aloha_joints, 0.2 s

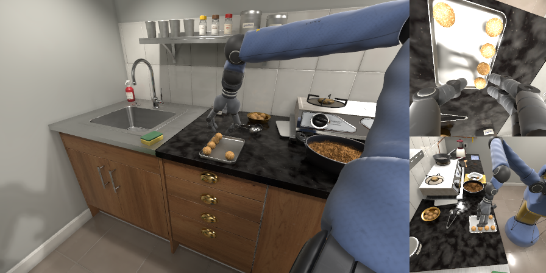R joints -1 122 3 114 -66 15 93, 629 -650 85, 28 -12 -95, 84 51 18, 44, tips 0 -34 177, 15 33 178, -15 33 179. Torso joints 414. Base. Head -43 26. Camera 120 -70 421, 66 -61 -44, -68 -73 0
[-0.012, 2.133, 0.056, 1.986, -1.157, 0.269, 1.615, 0.29, 0.000, -0.034, 0.177, 0.015, 0.033, 0.178, -0.015, 0.033, 0.179, 0.414, 0.000, 0.000, 0.000, -0.751, 0.449]

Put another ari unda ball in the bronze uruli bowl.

[-0.034, 2.144, 0.098, 2.035, -1.136, 0.310, 1.555, 0.29, 0.000, -0.034, 0.177, 0.015, 0.033, 0.178, -0.015, 0.033, 0.178, 0.414, 0.000, 0.000, 0.000, -0.749, 0.451]
